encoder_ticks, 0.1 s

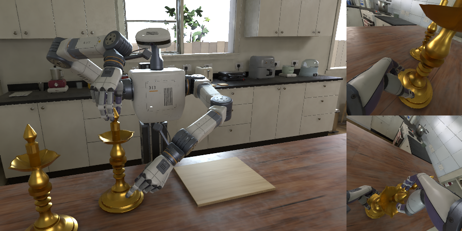R joints -42 140 58 90 90 -80 71, 611 -270 305, 0 0 -100, 88 -47 0, 46, tips 15 16 124, 23 77 125, 7 77 125, -10 40 66, -21 39 60. L joints 81 -1 -93 52 116 -30 23, 632 -227 58, -34 -65 -68, -89 46 0, 48, tips 15 -5 127, 15 -90 128, 6 -45 63, -10 -43 57, -22 -41 52. Torso joints 668. Base. Camera 1337 -302 505, -92 28 -29, 29 96 -2
1569,3644,2709,3073,3072,1139,2857,46,15,16,124,23,77,125,7,77,125,-10,40,66,-21,39,60,2972,2040,988,2643,3366,1703,2311,48,15,-5,127,15,-90,128,6,-45,63,-10,-43,57,-22,-41,52,668,0,0,2048

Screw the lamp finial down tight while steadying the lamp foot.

1580,3624,2737,3048,3105,1163,2719,46,15,16,124,24,77,126,7,77,125,-10,40,66,-21,39,59,2982,2084,1030,2643,3382,1647,2270,65,15,8,124,15,-101,125,6,-44,72,-10,-41,63,-21,-39,57,668,0,0,2048
